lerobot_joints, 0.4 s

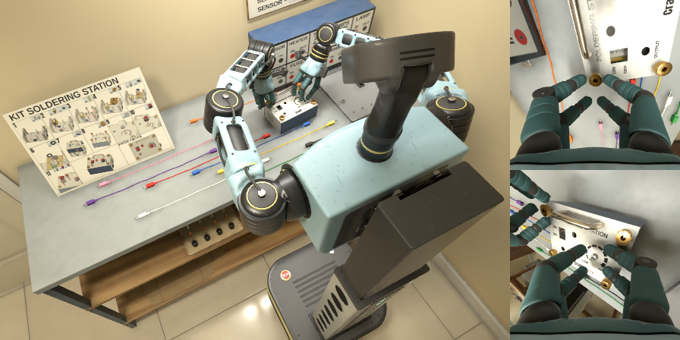R joints 73 39 -77 73 106 -81 103, 530 -140 93, -14 48 -87, 25 -83 -50, 23, tips 19 -19 131, 19 20 131, -19 19 131, -19 -19 131. L joints 92 0 -105 50 -79 78 -136, 565 -5 87, 3 -2 -100, -99 10 -3, 22, tips 19 19 131, 19 -19 131, -19 -12 131, -19 11 131. Torso joints 669. Base. Camera -211 353 963, 51 -20 -84, -43 -90 -5
{"right_j1.pos": 73.2, "right_j2.pos": 39.1, "right_j3.pos": -76.8, "right_j4.pos": 73.2, "right_j5.pos": 106.1, "right_j6.pos": -80.8, "right_j7.pos": 103.2, "right_grip.pos": 20, "right_thumb_x.pos": 18.5, "right_thumb_y.pos": -19.3, "right_thumb_z.pos": 131.4, "right_index_x.pos": 18.6, "right_index_y.pos": 19.6, "right_index_z.pos": 131.0, "right_middle_x.pos": -18.6, "right_middle_y.pos": 19.5, "right_middle_z.pos": 131.1, "right_ring_x.pos": -18.6, "right_ring_y.pos": -19.3, "right_ring_z.pos": 131.2, "left_j1.pos": 91.5, "left_j2.pos": -0.1, "left_j3.pos": -105.1, "left_j4.pos": 50.3, "left_j5.pos": -79.3, "left_j6.pos": 77.6, "left_j7.pos": -136.4, "left_grip.pos": 20, "left_thumb_x.pos": 19.0, "left_thumb_y.pos": 19.1, "left_thumb_z.pos": 130.9, "left_index_x.pos": 18.6, "left_index_y.pos": -19.3, "left_index_z.pos": 130.6, "left_middle_x.pos": -18.6, "left_middle_y.pos": -12.0, "left_middle_z.pos": 130.6, "left_ring_x.pos": -18.6, "left_ring_y.pos": 10.9, "left_ring_z.pos": 131.0, "t1.pos": 669.1, "forward.pos": 0.0, "left.pos": 0.0, "turn_left.pos": 0.0}

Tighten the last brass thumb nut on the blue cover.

{"right_j1.pos": 72.1, "right_j2.pos": 38.6, "right_j3.pos": -77.1, "right_j4.pos": 72.0, "right_j5.pos": 105.9, "right_j6.pos": -80.1, "right_j7.pos": 101.9, "right_grip.pos": 39, "right_thumb_x.pos": 18.5, "right_thumb_y.pos": -19.3, "right_thumb_z.pos": 131.4, "right_index_x.pos": 18.6, "right_index_y.pos": 40.4, "right_index_z.pos": 133.2, "right_middle_x.pos": -18.6, "right_middle_y.pos": 47.4, "right_middle_z.pos": 134.0, "right_ring_x.pos": -18.6, "right_ring_y.pos": -18.8, "right_ring_z.pos": 131.3, "left_j1.pos": 91.6, "left_j2.pos": -1.1, "left_j3.pos": -105.1, "left_j4.pos": 48.4, "left_j5.pos": -73.8, "left_j6.pos": 79.8, "left_j7.pos": -78.1, "left_grip.pos": 19, "left_thumb_x.pos": 19.0, "left_thumb_y.pos": 18.6, "left_thumb_z.pos": 130.9, "left_index_x.pos": 18.6, "left_index_y.pos": -18.3, "left_index_z.pos": 130.6, "left_middle_x.pos": -18.6, "left_middle_y.pos": -18.2, "left_middle_z.pos": 130.7, "left_ring_x.pos": -18.6, "left_ring_y.pos": 18.9, "left_ring_z.pos": 131.0, "t1.pos": 668.8, "forward.pos": 0.0, "left.pos": 0.1, "turn_left.pos": 0.0}
